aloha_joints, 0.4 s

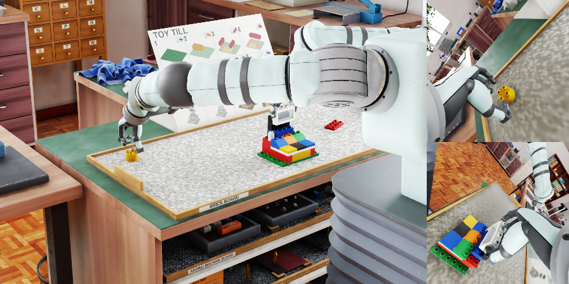R joints 71 41 -60 91 116 -74 -15, 482 -21 120, -1 0 -100, -4 100 0, 38, tips 13 7 98, 13 78 100, 6 37 53. L joints 73 53 -81 61 80 -43 50, 668 324 34, 0 0 -100, -100 -3 0, 29, tips 13 -11 91, 13 -68 91, 6 -36 62. Torso joints 257. Camera -785 1135 723, 75 -55 -37, -59 -81 1
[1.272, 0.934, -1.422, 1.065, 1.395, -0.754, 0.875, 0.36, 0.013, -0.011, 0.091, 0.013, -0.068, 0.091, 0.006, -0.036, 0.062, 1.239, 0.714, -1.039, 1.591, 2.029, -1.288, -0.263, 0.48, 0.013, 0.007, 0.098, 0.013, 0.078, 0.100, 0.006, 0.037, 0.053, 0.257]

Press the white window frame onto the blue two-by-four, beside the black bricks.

[1.272, 0.933, -1.422, 1.064, 1.395, -0.754, 0.874, 0.36, 0.013, -0.011, 0.090, 0.013, -0.068, 0.091, 0.006, -0.036, 0.061, 1.217, 0.706, -1.043, 1.583, 2.003, -1.270, -0.279, 0.29, 0.013, 0.013, 0.097, 0.013, 0.067, 0.100, 0.006, 0.037, 0.053, 0.257]
